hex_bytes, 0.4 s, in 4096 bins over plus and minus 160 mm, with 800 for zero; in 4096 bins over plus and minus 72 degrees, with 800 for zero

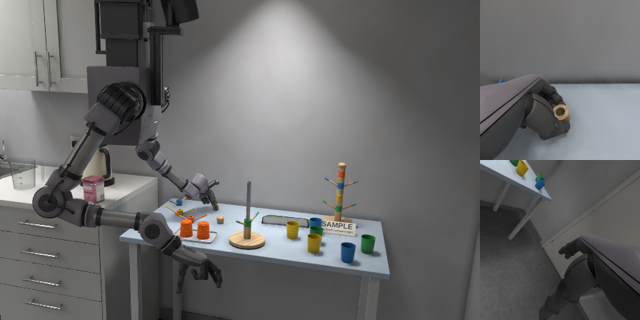R -104 653 1166, 16 97 -18, 98 -13 17, 96, tips 15 -12 123, 26 105 124, 5 106 125, -11 40 66, -27 37 59. L -106 747 2175, 44 89 8, 18 0 -98, 24, tips 15 -27 124, 22 -65 125, 5 -66 125, -11 -40 61, -27 -38 56. Base. Camera 1568, 1 22 98, 100 -3 0

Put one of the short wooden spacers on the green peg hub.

80080080080080080000080080080080080080080080080080080080080080080090982C6EA7E17EC80FE848008008008008008008008008007FF7F37D07FF7F37EA800800800
